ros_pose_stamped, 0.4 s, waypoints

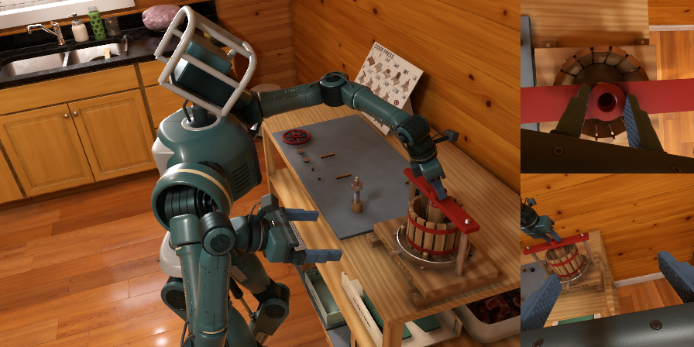R 354 -330 438, 86 39 -32, 41 -91 0, 110. L 636 67 261, 39 7 -92, 17 -98 0, 39. Base. Camera 414 -1013 1047, -20 81 -55, 98 17 -10
right_pose: {position: {x: 0.3543, y: -0.3297, z: 0.4380}, orientation: {x: -0.793, y: -0.171, z: -0.572, w: 0.122}}
right_gripper: {position: 0.1100}
left_pose: {position: {x: 0.6357, y: 0.0672, z: 0.2608}, orientation: {x: -0.975, y: -0.086, z: -0.202, w: 0.017}}
left_gripper: {position: 0.0385}
base: {forward: 0.0000, left: 0.0000, turn_left: 0.000}

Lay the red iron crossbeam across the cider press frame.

right_pose: {position: {x: 0.3529, y: -0.3299, z: 0.4385}, orientation: {x: -0.792, y: -0.171, z: -0.573, w: 0.122}}
left_pose: {position: {x: 0.6345, y: 0.0661, z: 0.2610}, orientation: {x: -0.975, y: -0.086, z: -0.204, w: 0.017}}
left_gripper: {position: 0.0289}
